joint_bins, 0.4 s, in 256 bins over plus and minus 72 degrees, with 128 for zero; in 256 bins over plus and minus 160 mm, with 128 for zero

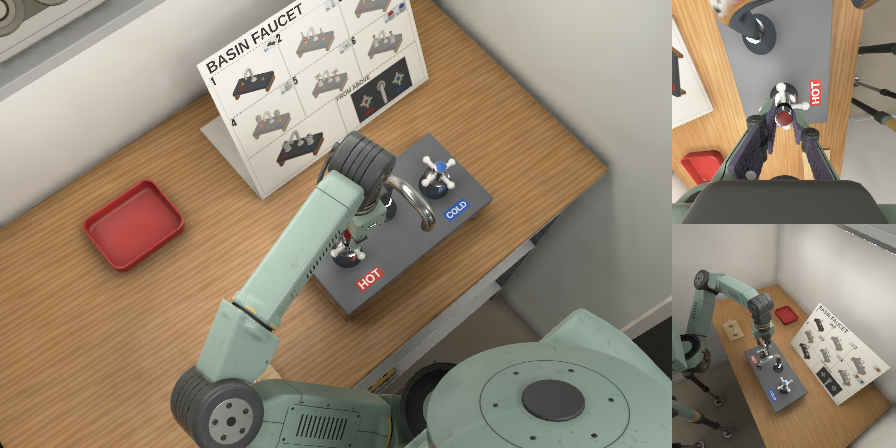R joints -59 119 57 121 48 99 -158, 531 -87 162, 0 0 -100, -99 12 0, 21. Torso joints 578. Base. Camera 222 269 1328, 27 -28 -92, -64 -77 5

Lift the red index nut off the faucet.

130 126 124 127 127 133 139 23 128 128 128 128
